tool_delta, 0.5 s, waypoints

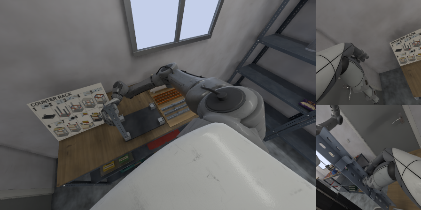R -231 513 263, 48 28 -83, -86 -5 -51, 0, tips 17 43 134, 25 57 135, 6 57 135, -12 56 131. L -649 157 -11, 0 100 0, 67 0 -74, 104, tips 9 10 133, 25 -112 135, 7 -113 135, -11 -113 131. Base. Head -42 53. Camera 1590, 0 80 60, 100 0 0

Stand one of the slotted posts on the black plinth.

R491499503500499500500t501519492i498492496m500498499r500497499 L501500500 B500501500 E502500
